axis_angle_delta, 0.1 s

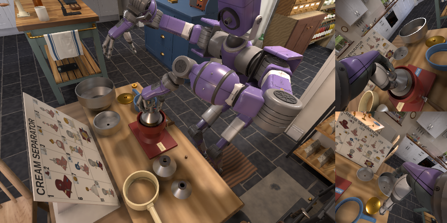R 542 -234 299, 1 0 -100, 100 -9 1, 96, tips 15 -12 123, 21 106 124, 4 106 125, -13 107 122. L 542 26 178, 7 1 -100, -86 50 -6, 32, tips 15 -23 124, 24 -70 126, 7 -71 125, -10 -42 57. Base. Camera 788 495 667, -41 -60 -69, -84 54 4

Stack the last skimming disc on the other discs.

right thumb: 0.0 0.0 0.0; index: 0.0 0.0 0.0; middle: 0.0 0.0 0.0; ring: 0.0 0.0 0.0
left position: 0.0 0.0 0.2; gripper: 3.4; thumb: 0.0 0.1 0.0; index: -0.1 -0.2 -0.1; middle: 0.0 0.0 0.0; ring: 0.0 0.1 0.5
